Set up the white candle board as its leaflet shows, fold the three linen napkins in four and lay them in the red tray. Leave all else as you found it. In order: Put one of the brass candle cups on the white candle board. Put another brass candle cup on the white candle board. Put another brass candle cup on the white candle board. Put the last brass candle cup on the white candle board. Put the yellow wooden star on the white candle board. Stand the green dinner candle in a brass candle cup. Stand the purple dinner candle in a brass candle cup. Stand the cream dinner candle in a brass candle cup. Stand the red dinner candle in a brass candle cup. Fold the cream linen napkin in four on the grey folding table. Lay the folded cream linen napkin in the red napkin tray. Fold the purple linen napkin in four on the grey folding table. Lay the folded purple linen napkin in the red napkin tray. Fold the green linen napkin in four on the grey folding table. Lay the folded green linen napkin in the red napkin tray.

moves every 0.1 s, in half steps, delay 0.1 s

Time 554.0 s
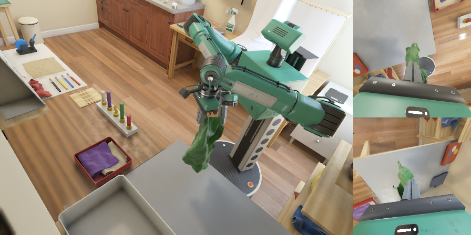C542 R573660424508586449573460445002e539598540 L541635396503600502470499595002e629596374

R517480511527506508500 L493528481500472498500
R517480511527506508500 L493528481500472498500
R517482513527506508500e539474461 L493526483500474500500
R517480515527506508500e541476463 L493526483500474500500
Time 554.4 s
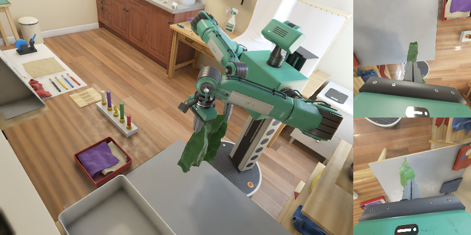C542 R577655426502595468572477435002e546592532 L539642391504600503451500587002e628599373

R517478515527506508500e539482461 L493526483500472500500
R513482511526504506500e535486462 L493522483500476500500
R511484509520504505500e528490468 L495518488500480500500
R509488509514502505500e520496477 L497514492500486500500
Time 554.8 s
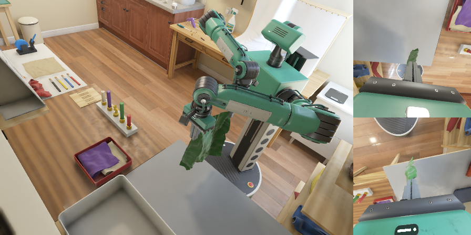C542 R580652428496599488571494429002e555587525 L537648387504600504435500576002e627601372

R507492509510502503500e513498483 L498508496500490500500
hold
hold
hold
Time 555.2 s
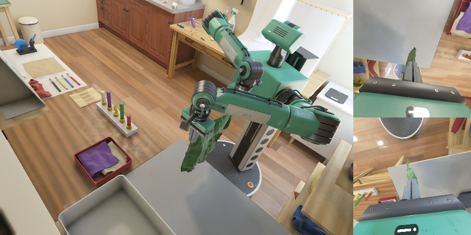C542 R581650429494600494570499428002e558585522 L536649385503600504430499572002e627602372

hold
hold
R500498502 L502496504
hold
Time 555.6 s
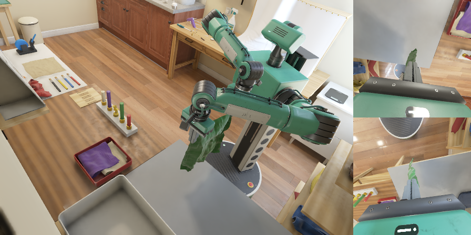C542 R581650429494600494570499428002e558585522 L536649386503600504430500572002e627602372

hold
L500498504
hold
hold
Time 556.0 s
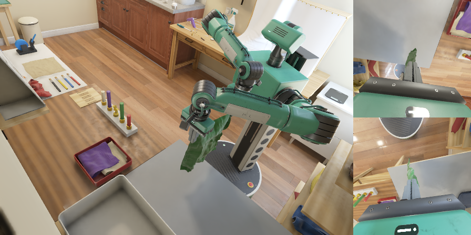C542 R581650428494600494570499428002e558585522 L536649386503600504430500572002e627602372

hold
hold
hold
hold
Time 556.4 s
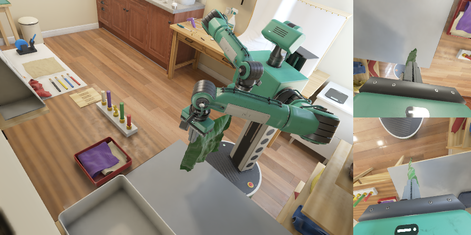C542 R581650428494600494570499428002e558585522 L536649386503600504430500572002e627602372

hold
hold
hold
hold
